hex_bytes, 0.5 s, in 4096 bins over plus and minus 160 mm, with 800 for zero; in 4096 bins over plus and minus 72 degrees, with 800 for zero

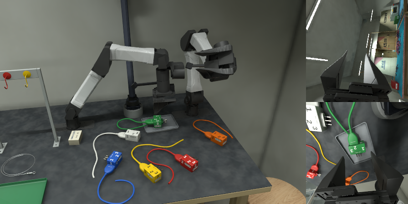R 2 605 1015, 5 100 1, -3 0 100, 75. L 143 292 783, -55 -45 -71, 5 83 -56, 50. Camera 704, -1 49 87, 100 1 0

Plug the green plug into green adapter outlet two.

done
